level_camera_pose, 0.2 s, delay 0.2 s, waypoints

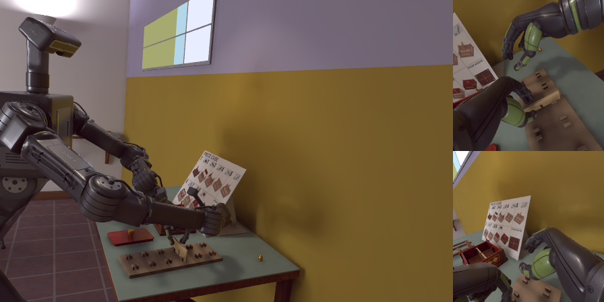R -24 412 1113, -38 59 71, 68 -34 65, 30, tips 15 25 124, 24 70 126, 6 70 126, -10 40 66, -22 39 60. L -116 480 1075, 11 98 -17, -86 0 -52, 21, tips 15 -28 125, 23 -64 125, 7 -65 125, -10 -41 66, -22 -39 60. Base. Camera 535, 1 15 99, 100 -10 0
R494603528462559571568466565030t500500500i500500500m500500500r500500500l500500500 L471620519511598483414500448021t500500500i500500500m500500500r500500500l500500500 B500500500

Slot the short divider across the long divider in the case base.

R494603528462560571568466565030r500500499l501500500 L471623519511598483414500448022
